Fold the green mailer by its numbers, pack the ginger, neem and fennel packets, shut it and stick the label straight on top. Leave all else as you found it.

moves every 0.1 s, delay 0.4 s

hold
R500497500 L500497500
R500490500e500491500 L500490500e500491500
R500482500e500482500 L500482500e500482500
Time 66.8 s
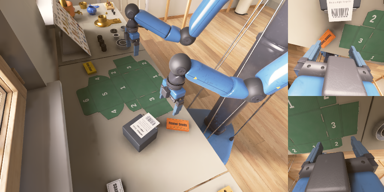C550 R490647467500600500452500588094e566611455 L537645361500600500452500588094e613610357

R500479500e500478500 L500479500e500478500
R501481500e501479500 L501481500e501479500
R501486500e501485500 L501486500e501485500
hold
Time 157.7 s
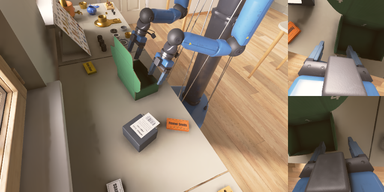C550 R491647454469593479445500584076e563607523 L524647404468593479446500584075e620607428

B502499531
B501500513
hold
hold
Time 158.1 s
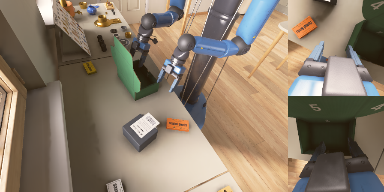C550 R496647435473593475432500573076e556607515 L537647391472593475432500574075e628607431

hold
hold
hold
R500505500e500505500 L500505500e500505500
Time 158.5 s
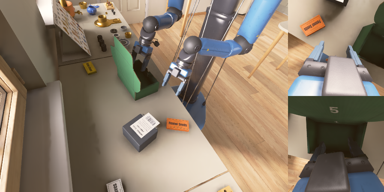C550 R499647429474593473428500569076e553607512 L542647387474593473428500570075e630607432

R500513500e500513500 L500513500e500513500
R500519500e500519500 L500519500e500519500
R500520500e500521500 L500520500e500521500
R500516500e500518500 L500516500e500518500
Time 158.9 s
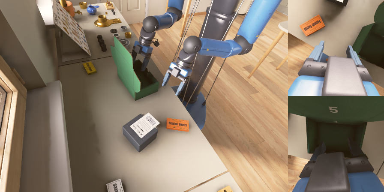C550 R499647429474593473428500569076e554607513 L542647387474593473428500570075e630607432

R500508500e500510500 L500508500e500510500
hold
hold
hold
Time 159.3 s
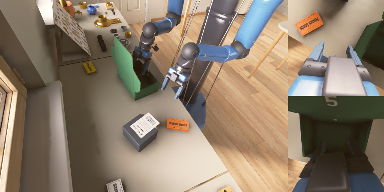C550 R499656429474593473428500569076e554614513 L542656387474593473428500570075e630614432

hold
R494487509
R487476521500502500500
R479482533500510499500
R472493542500518498500
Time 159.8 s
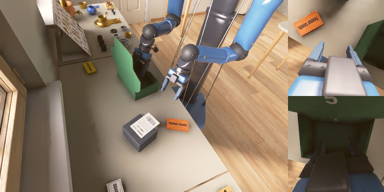C550 R499657429474593473428500569076e554616513 L542657387474593473428500570075e630617432

R469499546500522498500
R469500547500524498500
R469500548500526497500
R468500548500526497500
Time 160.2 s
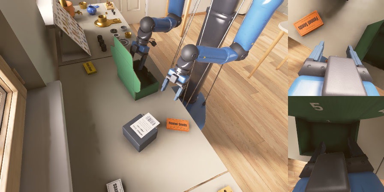C550 R493650437473593475432501574076e556616514 L542657387474593473428500570075e630617432

R466500545501526498500
R464500543501527498500
R458500536500528497500
R452500526500527497500
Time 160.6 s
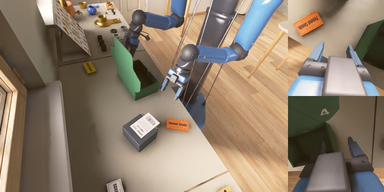C550 R480650458470594484462504593076e560616513 L542657387474593473428500570075e630617432

R448500514501526498500
R446500505501525498500
R447500494500524498500
R451500485500525498500
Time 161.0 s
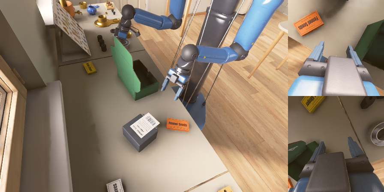C550 R464650476470595496502505600076e553617507 L542657387474593473428500570075e630617432

R460500473500527497500
R470500461500529497500
R482502452500528498500
R491505449500524498500
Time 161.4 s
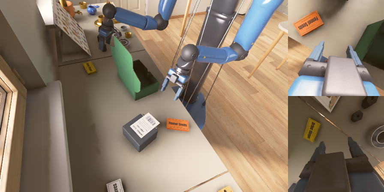C550 R441650479475597507539504592076e530614499 L542657387474593473428500570075e630617432

R496513450499518499500
R498519455499512499500
R500514473
R500504491
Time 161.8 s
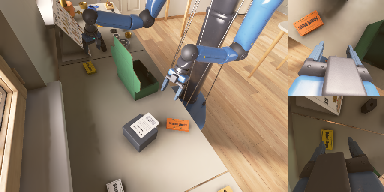C550 R427651464484597516574501567076e509605487 L542657387474593473428500570075e630617432

hold
R500500501
hold
hold
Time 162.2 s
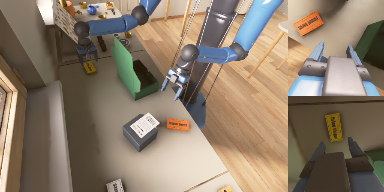C550 R426657446490598519586499552076e500597476 L542657387474593473428500570075e630617432

hold
hold
hold
R499499500
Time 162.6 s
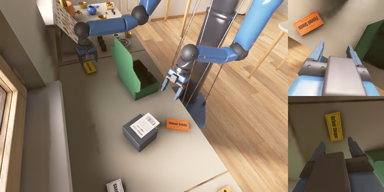C550 R426657446490598518585500552076e500597476 L542657387474593473428500570075e630617432

hold
hold
hold
R495511509500501500492
R490521518
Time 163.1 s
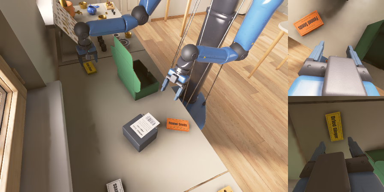C550 R426657446490598518585500552076e500597476 L542657387474593473428500570075e630617432

R489525520
R490524517
R493521511
R497518506
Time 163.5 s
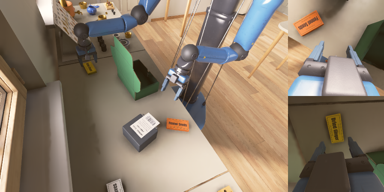C550 R424661448490598518586499551076e500596477 L542657387474593473428500570075e630617432

R499516503500500501500
R499515502
R499509501
hold
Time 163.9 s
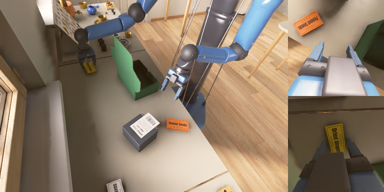C550 R420671455490598518586499551068e496594479 L542657387474593473428500570075e630617432

hold
R501499500
hold
hold
